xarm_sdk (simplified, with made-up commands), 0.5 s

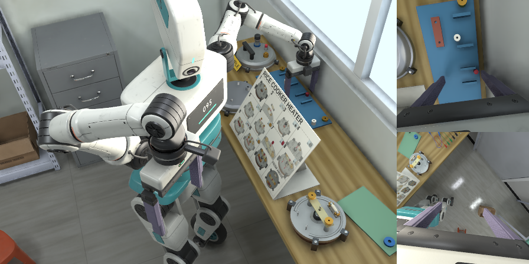R 326 -390 550, 0 0 -100, 0 -100 0, 128. L 220 616 49, 0 0 -100, 61 79 0, 112. Base. Camera 674 -769 1299, -41 56 -72, 84 54 -6
right.set_servo_cartesian([326.3, -389.6, 549.8, 180.0, 0.0, 0.0])
right.set_gripper_position(850)
left.set_servo_cartesian([220.3, 616.0, 49.2, 179.9, 0.0, 142.6])
left.set_gripper_position(743)
base.move(0.0, 0.0, 0.0)

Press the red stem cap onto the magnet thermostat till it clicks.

right.set_servo_cartesian([326.1, -389.6, 549.8, 180.0, 0.0, 0.1])
left.set_servo_cartesian([220.7, 615.7, 38.8, 179.8, -0.1, 142.2])
